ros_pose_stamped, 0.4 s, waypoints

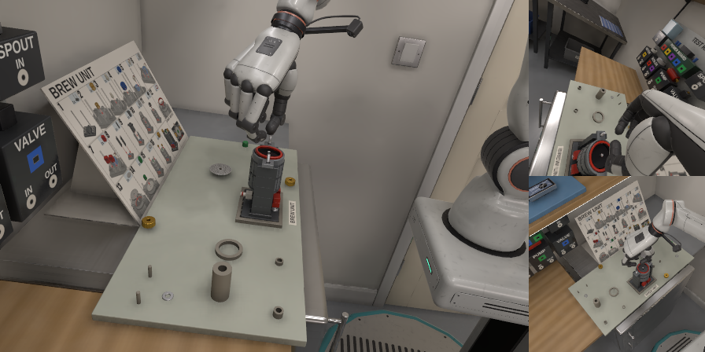R 562 71 1047, -2 -6 -100, 40 91 -6, 3, tips 24 49 155, 26 84 157, 9 61 105, -14 57 94, -30 55 84. Base. Camera 497 716 1342, 7 -86 -51, -98 -15 12
pose: {position: {x: 0.5615, y: 0.0709, z: 1.0470}, orientation: {x: -0.206, y: -0.978, z: 0.029, w: 0.005}}
gripper: {position: 0.0028}
thumb: {thumb_x: 0.0243, thumb_y: 0.0488, thumb_z: 0.1550}
index: {index_x: 0.0255, index_y: 0.0844, index_z: 0.1568}
middle: {middle_x: 0.0089, middle_y: 0.0613, middle_z: 0.1050}
ring: {ring_x: -0.0137, ring_y: 0.0569, ring_z: 0.0937}
little: {little_x: -0.0303, little_y: 0.0555, little_z: 0.0844}
base: {forward: 0.0000, left: 0.0000, turn_left: 0.000}

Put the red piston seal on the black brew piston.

pose: {position: {x: 0.5610, y: 0.0714, z: 1.0474}, orientation: {x: -0.206, y: -0.978, z: 0.030, w: 0.007}}
gripper: {position: 0.0072}
thumb: {thumb_x: 0.0243, thumb_y: 0.0433, thumb_z: 0.1605}
index: {index_x: 0.0240, index_y: 0.0929, index_z: 0.1648}
middle: {middle_x: 0.0083, middle_y: 0.0623, middle_z: 0.1125}
ring: {ring_x: -0.0138, ring_y: 0.0569, ring_z: 0.0937}
little: {little_x: -0.0300, little_y: 0.0554, little_z: 0.0844}
base: {forward: 0.0000, left: -0.0001, turn_left: 0.000}
